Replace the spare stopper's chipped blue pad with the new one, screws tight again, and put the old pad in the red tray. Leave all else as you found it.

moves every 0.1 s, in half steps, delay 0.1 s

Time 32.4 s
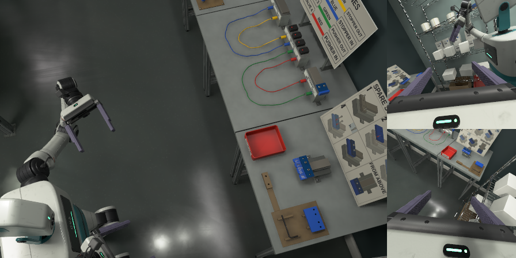C566 R451777279556573539563492423128e434767193 L403791369553507416416520449128e345856406

hold
B502500503
B506500510
B513500521
B520501531
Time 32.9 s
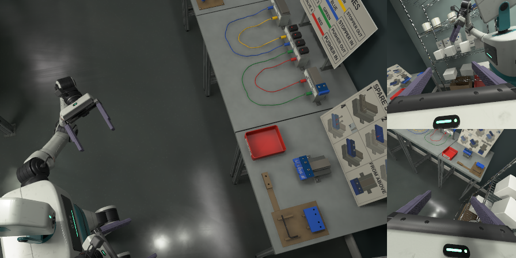C566 R453777282555573540564493424128e436767194 L403791370555507417418520447128e345856407

B526501541
L500500503 B531501549
R500500503 L499500501 B535502557
B539502563
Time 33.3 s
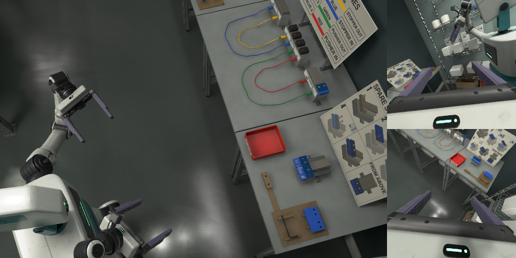C566 R464777302550573547574493433128e456767210 L402791382566507425426520436128e340856410

B543503568
B546503573
B547503576
B547503577
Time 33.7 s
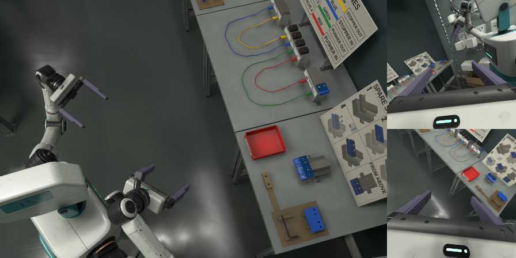C566 R474777336538573557587493451128e486767243 L396791400581507442441519421128e330856414

B548504577
R499500501 B547504576
B545503573
B543503569
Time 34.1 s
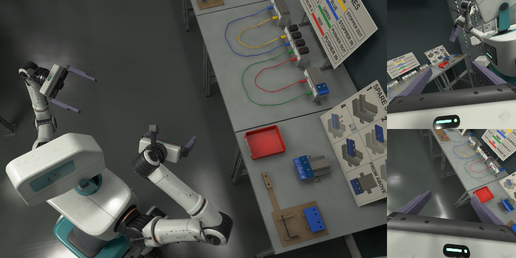C566 R477778374523573564596493473128e511767287 L386791419592507463462519410128e319856415

B540502563
R500500500 B535502556
B530501549
B525501541
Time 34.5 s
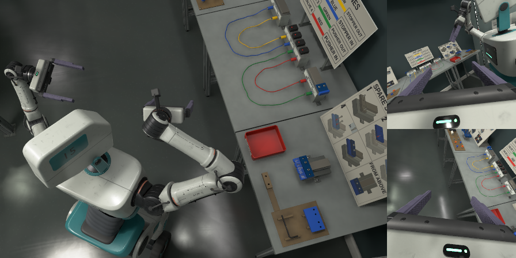C566 R473778404511573567599493492128e523767328 L375791431598507481480519404128e309856415

B519501531
B513500521
R500498497 B507500511
R503500497 L503500500
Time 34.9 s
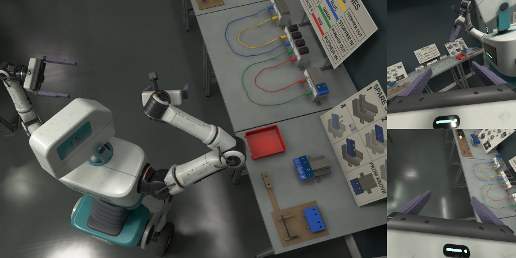C566 R469778418505573568600492501128e526767349 L369791436599507489488519403128e304856414

hold
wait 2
R500500500
hold
hold
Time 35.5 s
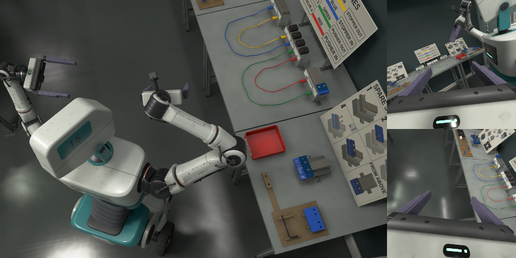C566 R469778418505573568600493501128e526767350 L369791436599507489488520403128e304856414

R500498500 L500498500
R500490500e500490500 L500490500e500490500
R500478500e500476500 L500476500e500476500
R500466500e500464500 L500466500e501466499
R500458500e500458500 L500458500e500458500
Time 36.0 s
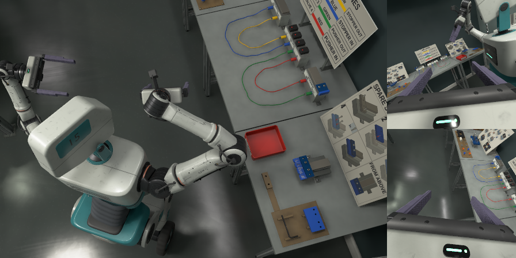C566 R469774418505573568600492501128e526765350 L369787436599507489488520403128e304853414

R500450500e497454503 L500450500e497452503
R500448500e496454501 L500448500e496450504
R500454500e497458500 L500454500e497456503
R500462500e500462500 L500462500e500462500
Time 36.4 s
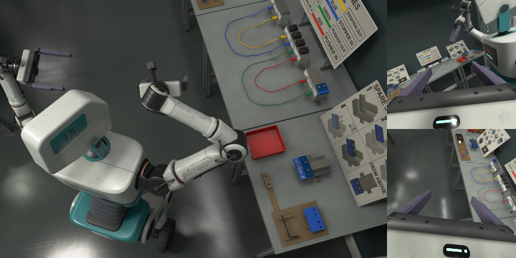C566 R469763418505573568600493501128e526755350 L369776436599507489488519403128e303843415

R500462500e500462500 L500464500e501464499
R500464500e501462499 L500464500e501464499
R500462500e500462500 L500462500e501462499
R500460500e500460500 L500460500e500460500
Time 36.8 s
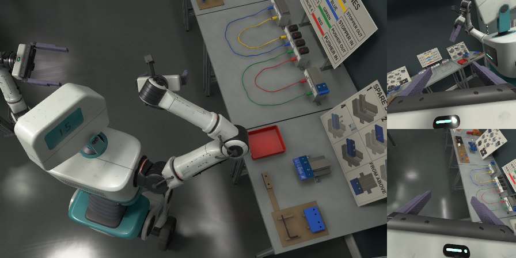C566 R469754418505573568600492501128e526746350 L369768436599507489488519403128e303834415

R500460500e500460500 L500460500e500460500
R500462500e500462500 L500462500e500462500
R500462500e500462500 L500464500e500462500
R500462500e500462500 L500462500e500462500
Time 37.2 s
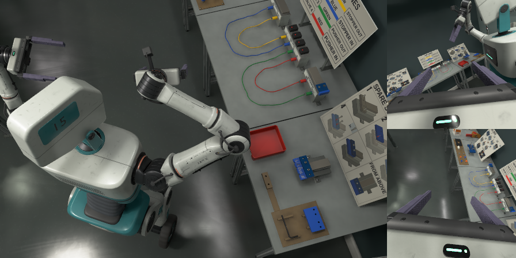C566 R469745418505573568600493501128e526737350 L369759436599507489488520403128e303825415

R500462500e500462500 L500462500e500462500
R500464500e501464499 L500464500e501464499
R500464500e501464499 L500464500e501464499
R500470500e503466500 L500468500e503468497
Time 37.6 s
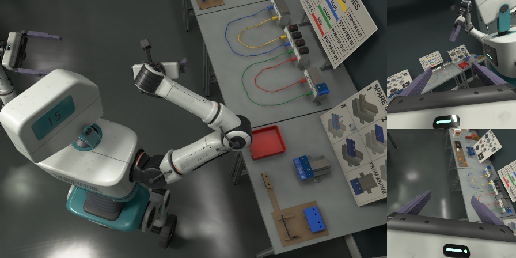C566 R469737418505573568600493501128e526729350 L369751436599507489488519403128e303817415

R500480500e504472499 L500480500e506476494
L500492500
hold
hold
